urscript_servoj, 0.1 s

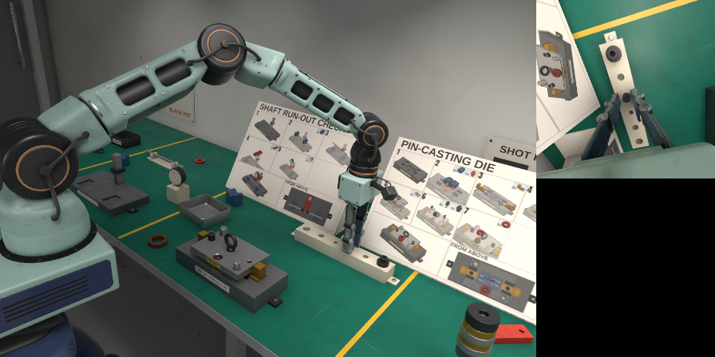R joints 0 63 -36 66 37 61 45, 628 -204 55, 0 0 -100, -99 -13 0, 26. Torso joints 370. Base. Camera -105 -682 601, 62 66 -42, 75 -67 5
servoj([0.0085, 1.1053, -0.6215, 1.1590, 0.6383, 1.0632, 0.7778])
rq_move(207)
set_torso([0.370])
set_base([0.000, 0.000, 0.0000])

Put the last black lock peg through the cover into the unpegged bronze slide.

rq_move(243)
